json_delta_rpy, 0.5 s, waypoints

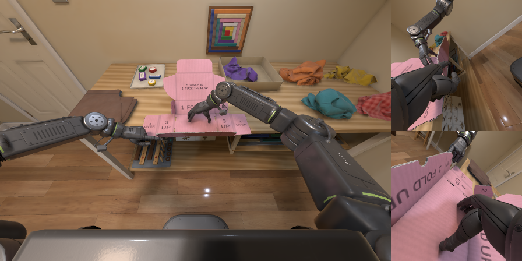R 564 -18 813, 2 2 -100, 8 100 2, 81, tips 14 -8 103, 18 89 104, 3 90 105, -10 90 103, -24 88 86. L 435 223 796, 3 -18 -98, -20 96 -18, 0, tips 27 -66 79, 22 -121 81, 5 -34 54, -8 -32 50, -19 -32 46. Base. Head 0 52. Camera 126 2 1294, 62 0 -79, 0 -100 0

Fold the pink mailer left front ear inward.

{"right": {"position": {"x": -2.1, "y": -0.7, "z": -9.3}, "rotation": {"roll": -1.4, "pitch": 0.8, "yaw": 0.6}, "grip": 0.87, "thumb": {"thumb_x": -2.5, "thumb_y": 2.0, "thumb_z": 0.1}, "index": {"index_x": -0.1, "index_y": 0.1, "index_z": 0.0}, "middle": {"middle_x": 3.9, "middle_y": -4.2, "middle_z": 1.9}, "little": {"little_x": 0.6, "little_y": 0.1, "little_z": -0.3}}, "left": {"position": {"x": 96.1, "y": -37.1, "z": 21.1}, "rotation": {"roll": 5.0, "pitch": 0.7, "yaw": -18.8}, "thumb": {"thumb_x": -0.2, "thumb_y": -0.3, "thumb_z": -0.1}, "index": {"index_x": -1.3, "index_y": -2.4, "index_z": -4.4}, "middle": {"middle_x": 0.0, "middle_y": 0.0, "middle_z": -0.1}, "ring": {"ring_x": 0.1, "ring_y": 0.8, "ring_z": 0.6}}, "base": {"forward": 0.1, "left": 0.0, "turn_left": 0.0}}
